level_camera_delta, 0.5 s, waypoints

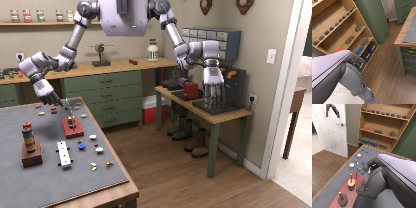R -485 406 1064, 34 91 24, 50 4 -86, 22, tips 15 21 124, 23 72 125, 5 44 74, -11 40 66, -27 37 59. L 213 330 894, 0 100 0, 5 0 100, 96, tips 15 12 123, 26 -105 124, 5 -106 125, -16 -106 122, -40 -102 103. Base. Camera 584, 0 36 93, 100 0 0

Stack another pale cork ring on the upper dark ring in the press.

R471472604500463500499t500500500i500499500m500500500r500500500l500500500 L500500501 B500500500
